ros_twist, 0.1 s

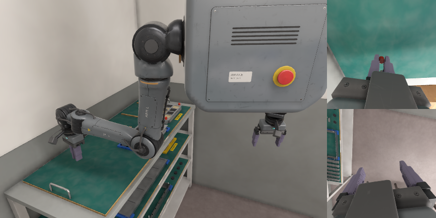R 283 -219 101, 20 0 -98, 1 -100 0, 94. L 182 624 82, 0 0 -100, -58 -81 0, 15. Base. Camera -570 177 656, 91 7 -41, 6 -100 -3

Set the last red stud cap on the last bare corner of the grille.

right_twist: {linear: {x: 0.000, y: 0.000, z: 0.000}, angular: {x: 0.00, y: 0.00, z: 0.00}}
right_gripper: {position: 0.094}
left_twist: {linear: {x: 0.172, y: -0.170, z: 0.003}, angular: {x: 0.00, y: 0.00, z: 0.00}}
left_gripper: {position: 0.000}
cmd_vel: {linear: {x: 0.000, y: 0.000}, angular: {z: 0.00}}
